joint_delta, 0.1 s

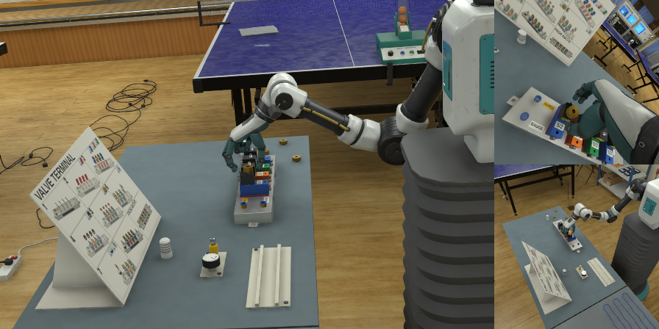R joints 19 17 104 16 -85 4, 526 -312 114, 1 1 -100, 100 1 1, 50, tips 15 14 125, 24 79 125, 6 80 125, -10 40 65, -21 39 59. Torso joints 372. Base. Camera 353 1420 795, 9 -93 -36, -99 -6 -9

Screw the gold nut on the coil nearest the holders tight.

R524476471477502485499t500500500i500500500m500500500r500500500l500500500 B500500500
